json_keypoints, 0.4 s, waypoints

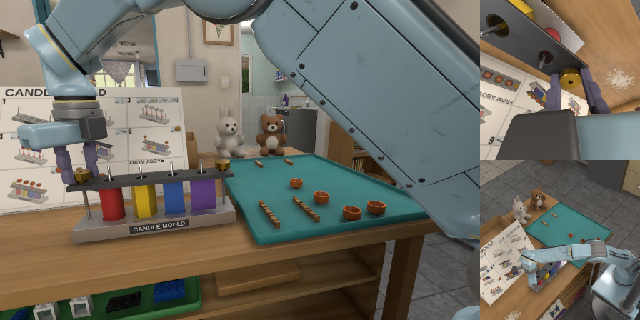R 417 486 113, 0 0 -100, -77 63 0, 29. Base. Camera -26 321 232, 94 -23 -25, -24 -97 -1
{"arm": {"points": [416.8, 485.7, 233.0, 435.7, 470.1, 113.0, 397.8, 501.2, 113.0]}, "base": [0.0, 0.0, 0.000]}

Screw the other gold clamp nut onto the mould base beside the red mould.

{"arm": {"points": [416.3, 483.7, 233.0, 429.4, 469.7, 112.8, 401.9, 499.2, 113.2]}, "base": [0.0, -0.5, 0.000]}
